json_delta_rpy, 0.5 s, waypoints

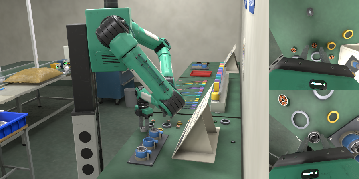R 193 65 25, 0 0 -100, 63 -77 -1, 45. L 342 174 48, -1 -1 -100, 82 -57 0, 39. Base. Camera 195 -1530 684, -3 96 -26, 100 2 -5

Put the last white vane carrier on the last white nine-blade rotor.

{"right": {"position": {"x": 0.6, "y": -8.7, "z": 20.1}, "rotation": {"roll": 0.2, "pitch": 0.1, "yaw": -3.4}, "grip": 0.31}, "base": {"forward": 0.1, "left": -0.1, "turn_left": 0.0}}
